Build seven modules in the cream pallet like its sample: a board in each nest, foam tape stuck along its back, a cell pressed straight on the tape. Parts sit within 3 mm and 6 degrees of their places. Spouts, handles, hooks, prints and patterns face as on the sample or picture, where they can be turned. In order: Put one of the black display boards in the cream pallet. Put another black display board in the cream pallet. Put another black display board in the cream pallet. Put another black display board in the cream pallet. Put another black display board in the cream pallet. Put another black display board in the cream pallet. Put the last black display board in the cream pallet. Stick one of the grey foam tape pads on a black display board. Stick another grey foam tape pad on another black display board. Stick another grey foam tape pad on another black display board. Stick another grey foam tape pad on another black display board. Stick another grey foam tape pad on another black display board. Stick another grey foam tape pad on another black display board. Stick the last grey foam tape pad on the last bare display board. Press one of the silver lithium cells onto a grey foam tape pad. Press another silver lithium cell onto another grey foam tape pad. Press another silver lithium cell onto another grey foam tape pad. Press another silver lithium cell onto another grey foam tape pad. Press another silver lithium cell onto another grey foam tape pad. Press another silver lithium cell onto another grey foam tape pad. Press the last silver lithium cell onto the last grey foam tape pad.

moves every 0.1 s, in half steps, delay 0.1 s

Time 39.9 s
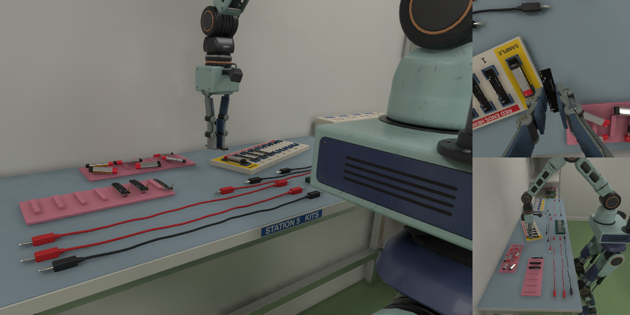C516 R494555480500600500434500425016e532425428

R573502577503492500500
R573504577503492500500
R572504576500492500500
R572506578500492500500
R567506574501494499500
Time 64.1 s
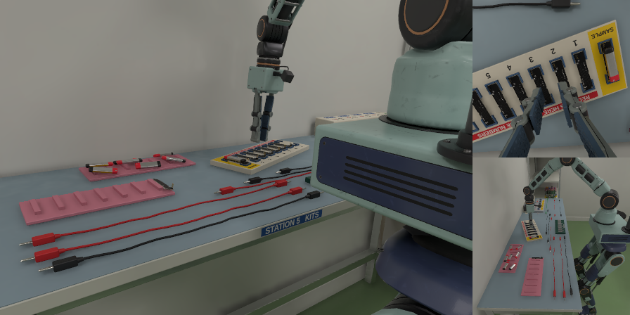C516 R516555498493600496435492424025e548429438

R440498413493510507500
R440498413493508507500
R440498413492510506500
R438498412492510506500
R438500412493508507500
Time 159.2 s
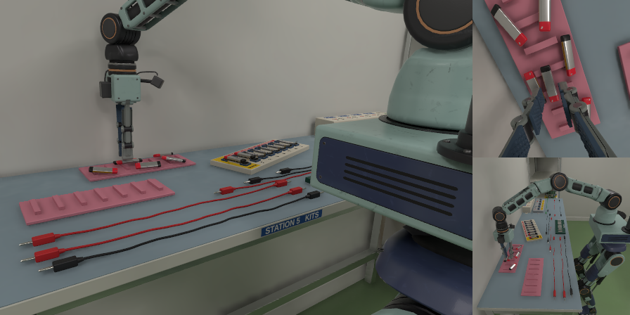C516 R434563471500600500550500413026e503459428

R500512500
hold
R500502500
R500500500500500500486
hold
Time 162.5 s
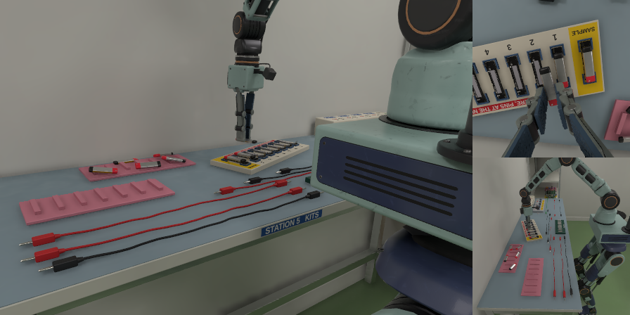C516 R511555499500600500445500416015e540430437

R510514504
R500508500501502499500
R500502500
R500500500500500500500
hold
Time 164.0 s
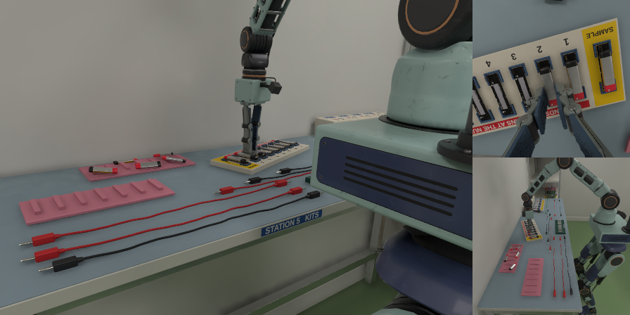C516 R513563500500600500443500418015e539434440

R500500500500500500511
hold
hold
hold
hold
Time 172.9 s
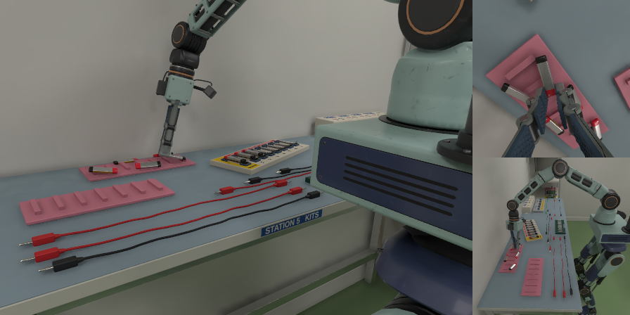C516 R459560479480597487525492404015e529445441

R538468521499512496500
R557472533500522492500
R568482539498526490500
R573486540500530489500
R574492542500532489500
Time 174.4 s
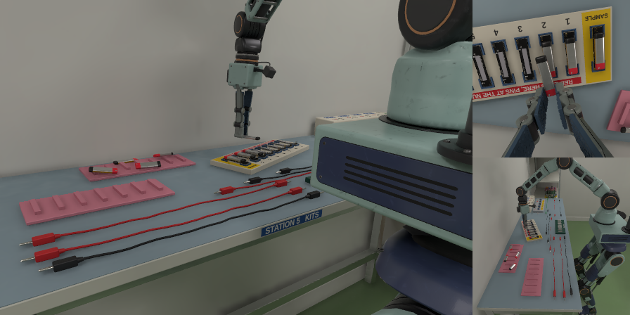C516 R510554508498600499449498414015e542436442

R538514521503514497500
R521514512501508496500
R509514506
hold
hold
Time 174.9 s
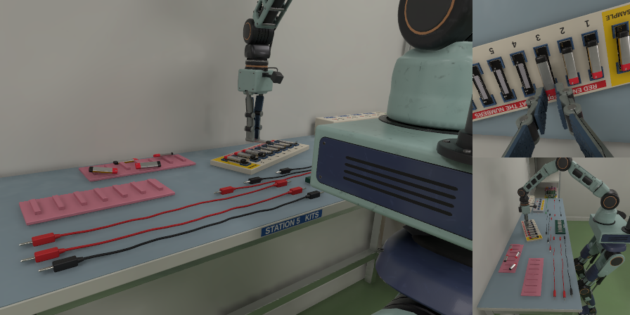C516 R516557511501600500443500418015e542438443

hold
hold
R499506499
R501512499
R501518499
R501520499
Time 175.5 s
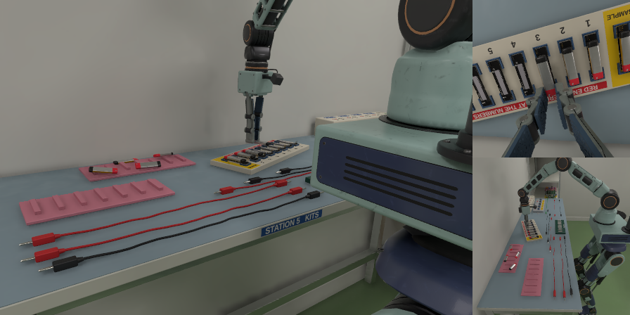C516 R516560510501600500443500418015e542439444

R500520500
R500514500
R500508500
R500506500
hold
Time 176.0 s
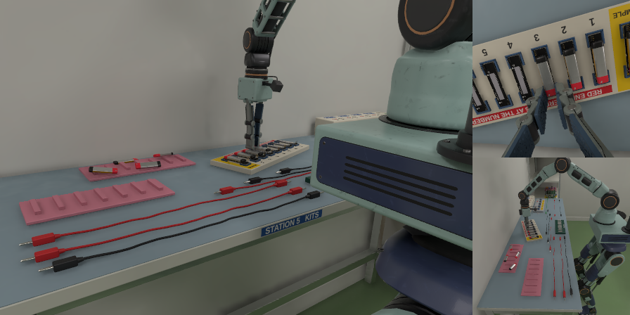C516 R516563510501600500443500418015e541441445

R500500500501500501511
hold
hold
hold
hold
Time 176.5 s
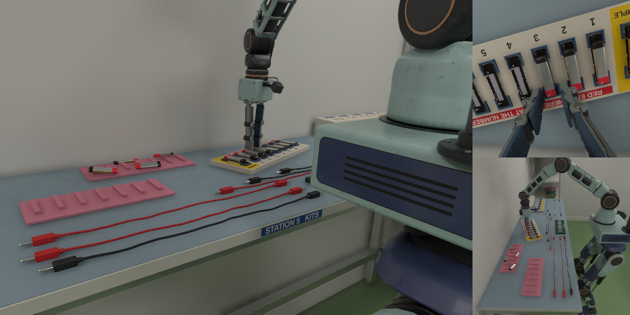C516 R516563510500600501443500418026e542440445

R500500500
R500498500
R500488500
R501480499
R510484493
R518494487499500499474
R524498484
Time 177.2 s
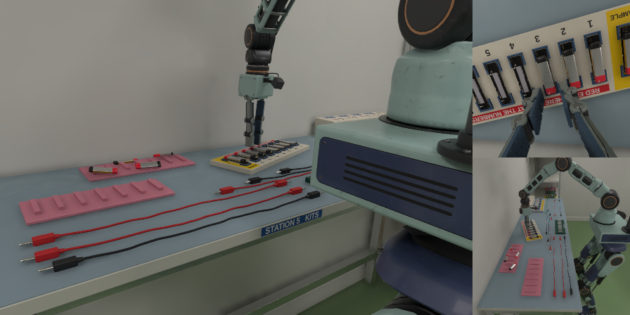C516 R518560509500600500443500418026e543437443

R522498486
R514502491
R503506497
R500510500
R500514500
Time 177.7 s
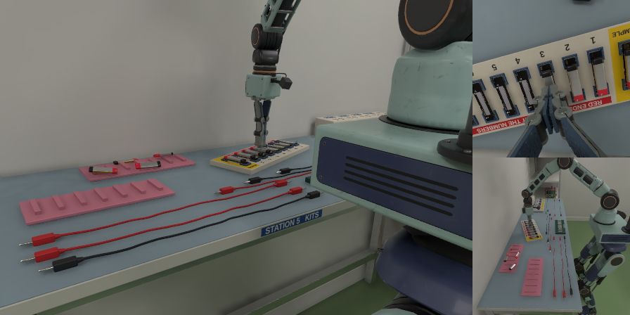C516 R521561507500600500443500418000e544436443

R500514500
R499510501
hold
R500508500
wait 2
R500500500
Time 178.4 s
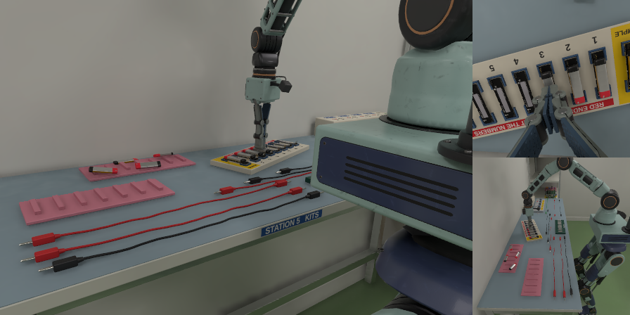C516 R521562507500600500443500418000e544437443

R497492500
R487480493501504501500
R474470483501510501526
R454472469501522501500
R434482458501536504500
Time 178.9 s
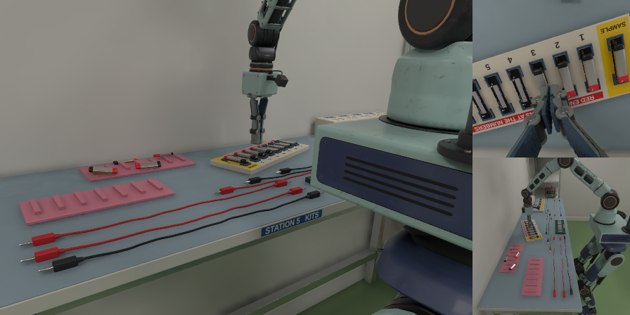C516 R515557503500600501436500423010e542432439

R419488449504548507500
R415490444504558507500
R410492443504564507500
R406494442503568508500e434486441
R409496442503570511500
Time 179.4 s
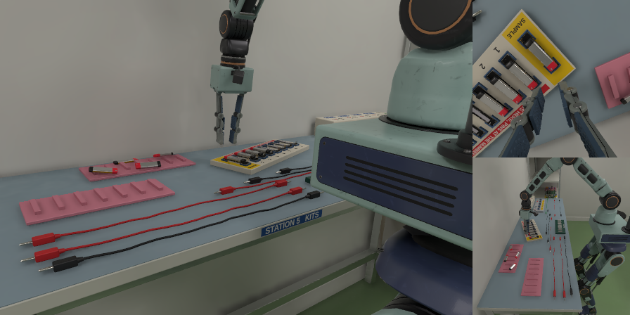C516 R492555489495600507406497467026e527427426

R409496442502572513500
R409498442502574516500
R410500443502572516500
R409500442500574517500
R410500443497572517500
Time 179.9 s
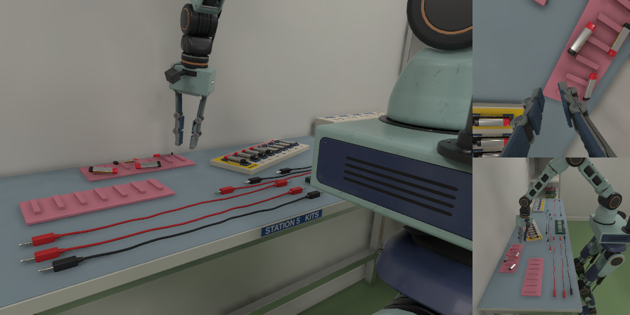C516 R466554473488598515408483534026e511426409

R410502443497570517500
R410504443499568518500
R409504442497566520500
R412506444496560518500
R419508451497552517500
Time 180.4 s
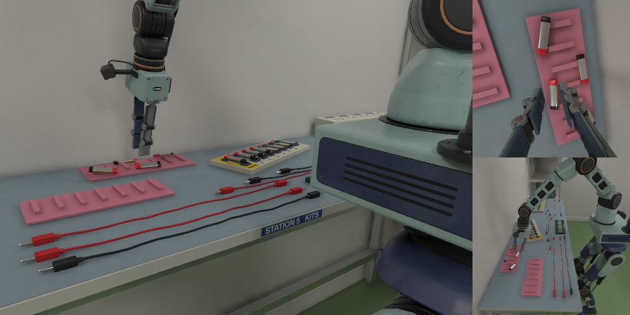C516 R441555458483596522449472581026e497432390

R433510457497542514500
R446510464497532511500
R459512474497522509500
R474512486500514506500
R491512494500506503500
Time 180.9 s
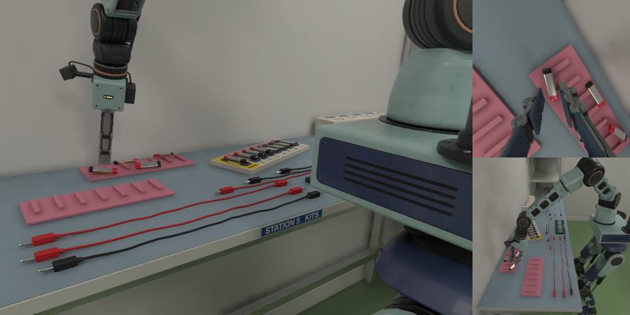C516 R428558449480595525476470593026e490440380

R499508499
hold
hold
hold
R496498499500500500496
R489498497
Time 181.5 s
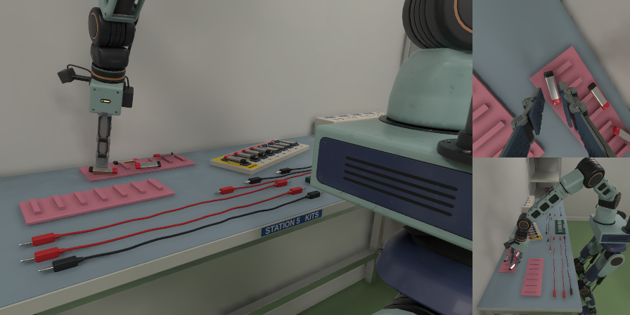C516 R427559449480595525477470593026e490440380

R482494493504500499500
R477492492507500499500
R474494492508502500500
R477500495507502499500
R487506496504500499500
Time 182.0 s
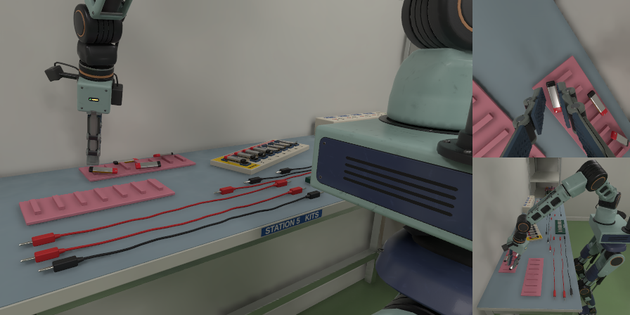C516 R422557448481594530477466591022e487444374

R496508499503500500500
R500506500
hold
hold
hold
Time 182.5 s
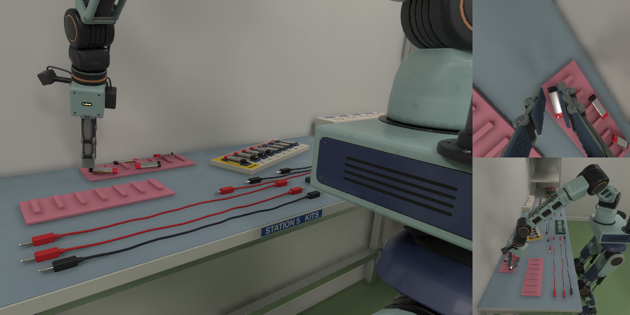C516 R421559447481593531477465591022e487446373

R500494500
R500492500
R501498501
R501506501
R500506500
hold
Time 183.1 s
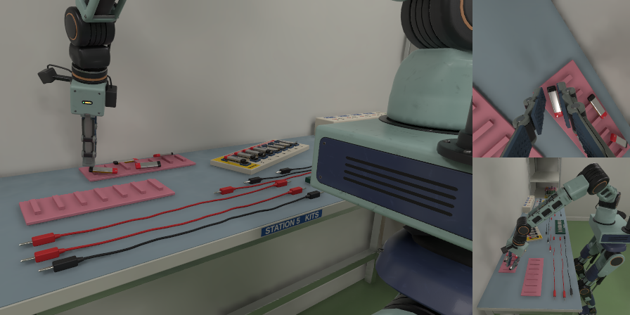C516 R421559447482593531477465591022e487445374

hold
hold
R500496500
R500492500
R500496500
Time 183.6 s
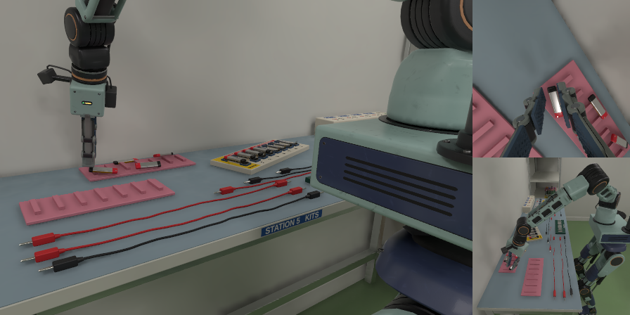C516 R421557447481593531477465591022e487445373

R500504500
R500506500
hold
hold
R500496500
R500494500
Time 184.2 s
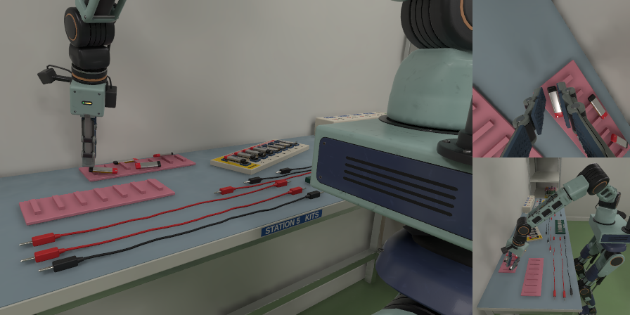C516 R421558447481593531477465591022e487445373

R500498500
R500506500
hold
hold
hold
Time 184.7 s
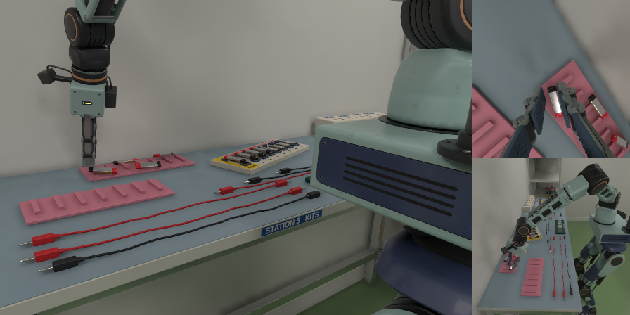C516 R421558447481593531477465591022e487445373

R503504503499500501500
R506510506497498503500
R507514510497498503500
R506518511494500503500
R501518507
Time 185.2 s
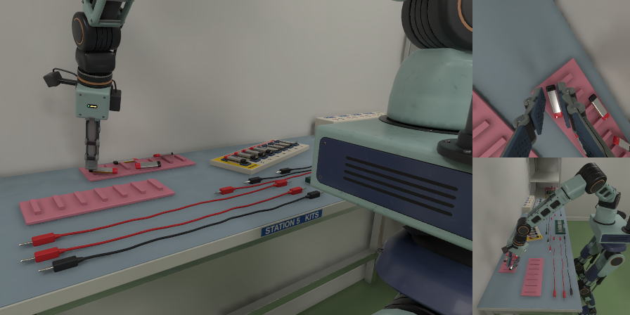C516 R422562449479594528477467592022e487445378

R499516507
R497510503
R499506501
hold
R500502500500500500490
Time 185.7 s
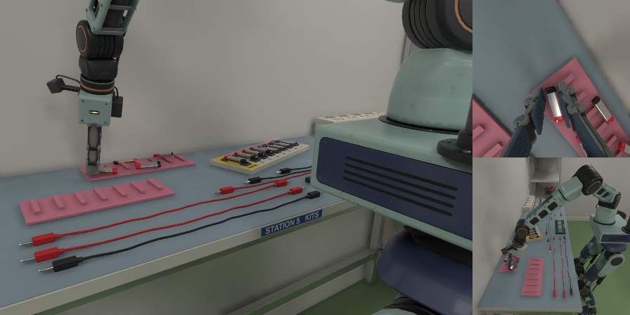C516 R422564450479594528477467592022e486447379

hold
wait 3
R500500500500500500495
R500498500
R500492500
R503484503
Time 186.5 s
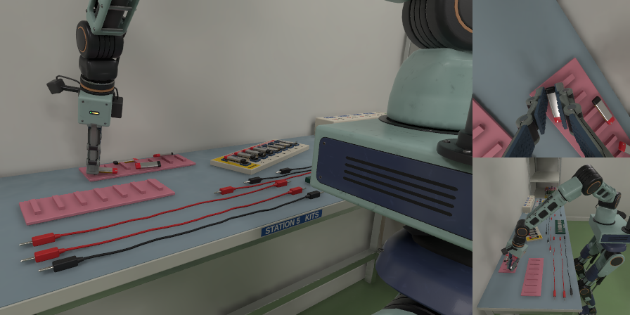C516 R422564450479594528477467592015e487446379

R511474508501496499500
R527468515500490497500
R550470529501480493500
R571476542503470489500
R584484549503458483500
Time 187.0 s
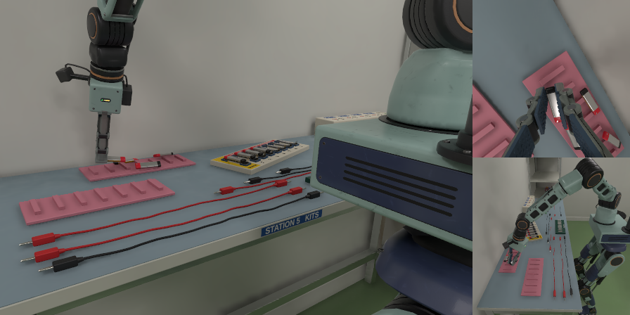C516 R430557455480594527466467588015e493437385

R591486553501452482500
R594490556501448482500
R595492554501444482500
R595494554503440480500
R594494556501438482500
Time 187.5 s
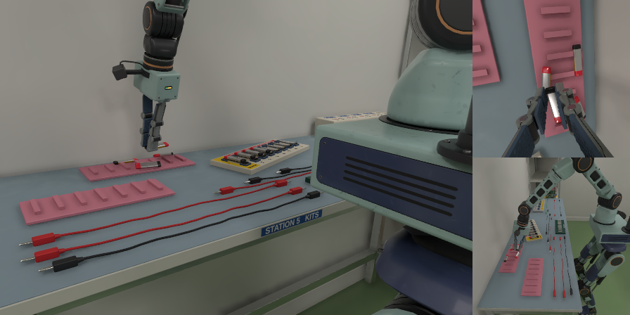C516 R458554470485597520420476556015e507427403

R595496557501436482500
R595498554500436483500
R597498556500436483500
R594498556498436484500
R594498556497436486500
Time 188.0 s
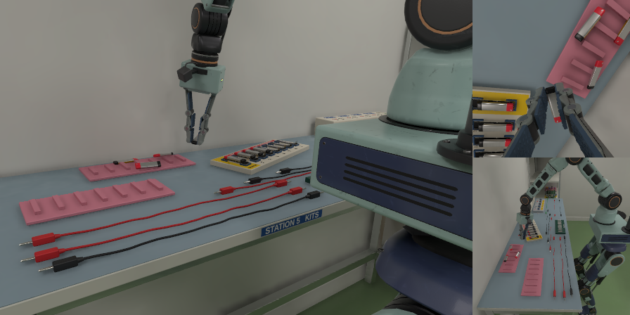C516 R482553484490599513401489506015e523424420

R597500556497436486500
R598502557497436489500
R594504556496438490500
R594504556497442492500
R594504556496444493500
